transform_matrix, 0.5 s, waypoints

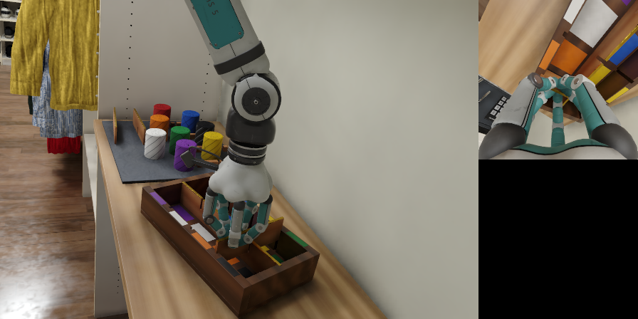R 579 -204 84, 1 -2 -100, 100 -1 1, 7, tips 0 -11 145, 7 -3 143, 8 7 144, -8 10 145, -13 -2 145. Base. Camera 358 -755 503, 32 85 -42, 95 -28 16
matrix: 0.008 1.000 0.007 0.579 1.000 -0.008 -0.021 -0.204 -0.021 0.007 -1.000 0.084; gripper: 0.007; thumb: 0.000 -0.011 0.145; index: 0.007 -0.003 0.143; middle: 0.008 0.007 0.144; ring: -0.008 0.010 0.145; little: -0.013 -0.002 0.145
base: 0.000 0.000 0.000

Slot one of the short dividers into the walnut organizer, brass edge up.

matrix: 0.008 1.000 0.007 0.580 1.000 -0.008 -0.019 -0.204 -0.019 0.007 -1.000 0.078; gripper: 0.000; thumb: 0.000 0.001 0.137; index: -0.007 0.002 0.133; middle: -0.004 -0.006 0.133; ring: 0.004 -0.005 0.133; little: 0.005 0.001 0.134
